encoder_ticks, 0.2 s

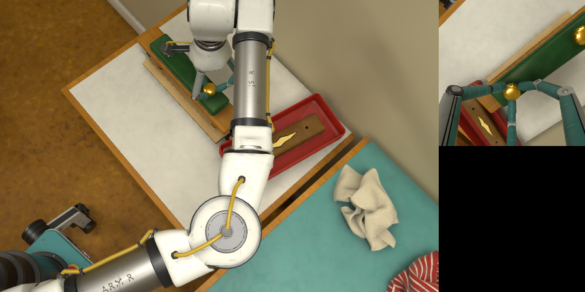R joints 99 31 -84 70 -90 98 -154, 653 -134 148, 0 0 -100, 98 21 0, 23, tips 0 -17 198, 15 9 199, -16 10 199. Torso joints 281. Camera 314 -411 1018, 27 18 -94, 64 -76 3
3174,2406,1087,2841,1022,3162,296,23,0,-17,198,15,9,199,-16,10,199,281

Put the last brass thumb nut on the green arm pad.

3167,2408,1086,2846,1019,3155,300,9,0,-6,195,0,1,193,2,0,193,281
